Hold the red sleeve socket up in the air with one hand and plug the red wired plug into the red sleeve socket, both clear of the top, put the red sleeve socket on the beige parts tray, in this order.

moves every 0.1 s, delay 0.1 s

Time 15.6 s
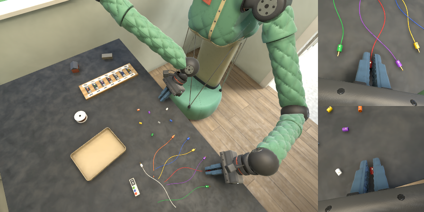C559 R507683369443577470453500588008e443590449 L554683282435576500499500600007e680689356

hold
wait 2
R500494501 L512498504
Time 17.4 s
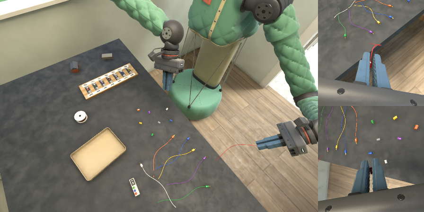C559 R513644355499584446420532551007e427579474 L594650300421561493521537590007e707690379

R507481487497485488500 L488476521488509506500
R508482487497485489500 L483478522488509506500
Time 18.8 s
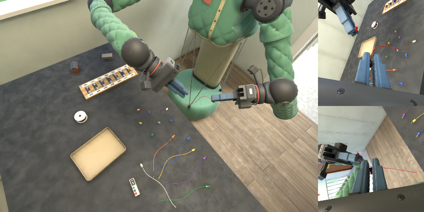C559 R528622334580553470441578481007e432619464 L548628336405529507530589533007e682701371

R514500497498489491500 L460505514490507505500e470509493
R513502499498492493500 L468505509493505504500
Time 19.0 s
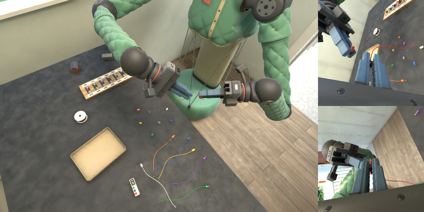C559 R531622333586546478449582474007e436625459 L538629340404526510528593524007e674703369

R511503501499495496500 L477505504495503502500
R508503502 L486504501497502501500
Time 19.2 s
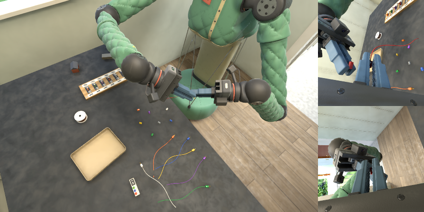C559 R534622332589542482455584470007e439630456 L532630341404524512526595519007e669705368

R505502503 L493503501
R502501502 L497501501
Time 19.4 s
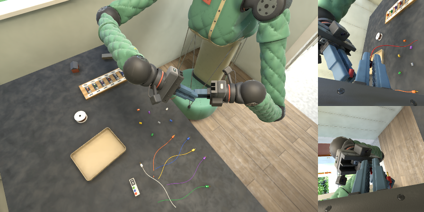C559 R535623332589541483455584470007e441631455 L529631341404523513525595517007e666705367

hold
hold
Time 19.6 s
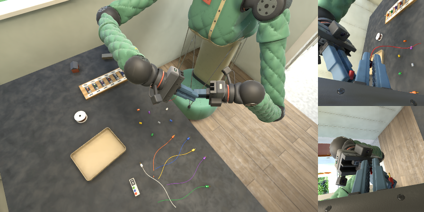C559 R536623332589541483455584470007e441631455 L529631341404523513525595517007e665706367

hold
R500500502
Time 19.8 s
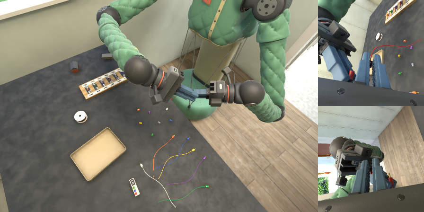C559 R536623332589541483455584470007e441631455 L529631341404523513525595517007e665706367

hold
hold
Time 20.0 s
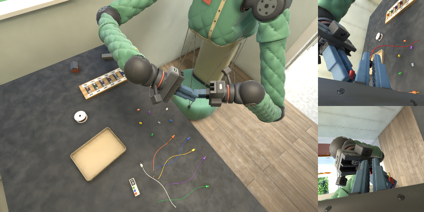C559 R536623332589541483455584470007e441631455 L529631341404523513525595517007e665706367

hold
hold
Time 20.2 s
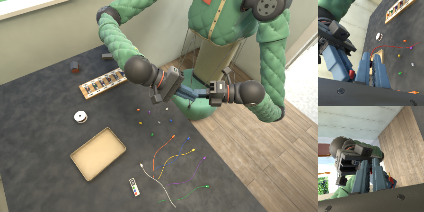C559 R536623332589541483455584470007e441631455 L529631341404523513525595517007e665706367

hold
hold
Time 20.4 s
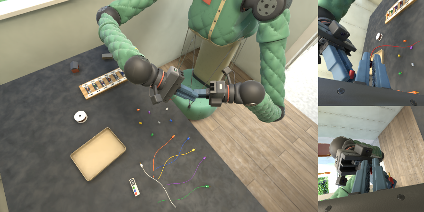C559 R536623332589541483455584470007e441631455 L529631341404523513525595517007e665706367

hold
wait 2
L501494503
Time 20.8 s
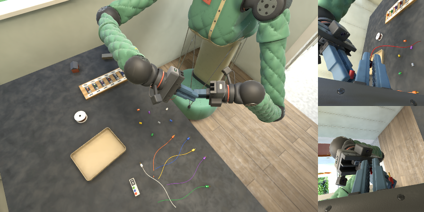C559 R536623332589541483455584470007e441631455 L529631341404523513525595517007e665706367

L502487504
L502485504
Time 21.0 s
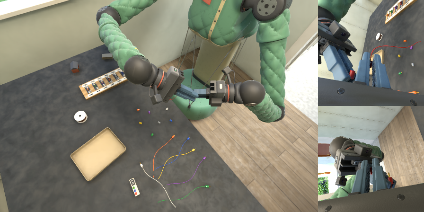C559 R536623332589541483455584470007e441631455 L529630341404523513525595517007e665705367

L502487504
L502490503
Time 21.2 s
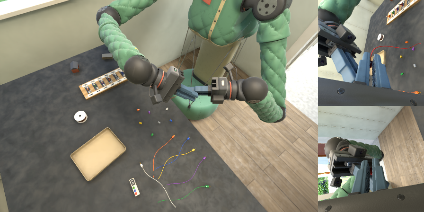C559 R536623332589541483455584470007e441631455 L529626342404523513525595517007e665703364

L501494502
L500498502
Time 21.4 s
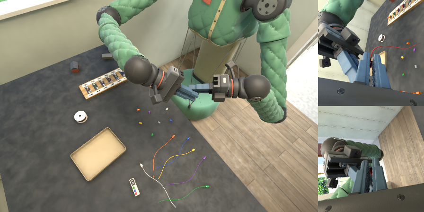C559 R536623332589541483455584470007e441631455 L530624342404523513525595517007e665702363

hold
hold
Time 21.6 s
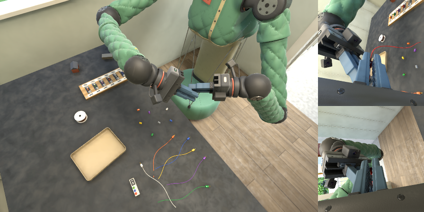C559 R536623332589541483455584470007e441631455 L530623343404523513525595517007e664702362

hold
L501500500
hold
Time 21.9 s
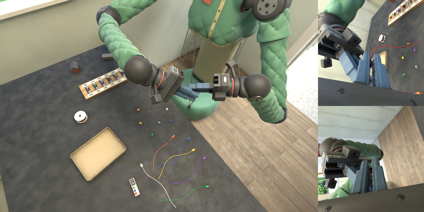C559 R536623332589541483455584470007e441631455 L530623343404523513525595517007e664702362

L501500499
L501500499
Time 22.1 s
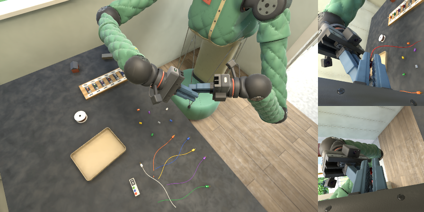C559 R536623332589541483455584470007e441631455 L530623342404523513525595517007e665702362

L502500499
L502500499
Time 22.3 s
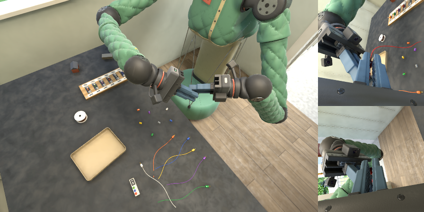C559 R536623332589541483455584470007e441631455 L530623342404523513525595517007e665702362

hold
hold
